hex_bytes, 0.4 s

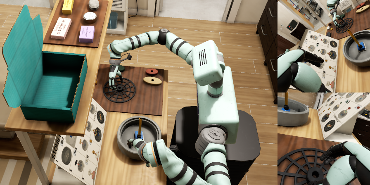R -56 1296 1101, 36 90 -24, -56 0 -83, 48, tips 13 9 104, 20 69 105, 5 70 106. L 48 1033 540, 0 100 0, 59 0 -81, 81, tips 13 10 103, 18 -89 104, 3 -90 105. Base. Camera 1345, 3 78 63, 100 -4 0

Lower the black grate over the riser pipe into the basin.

7AA8038EB800800800689800800800800800800800800800800800800800800800000800800800800800800800800800800800800
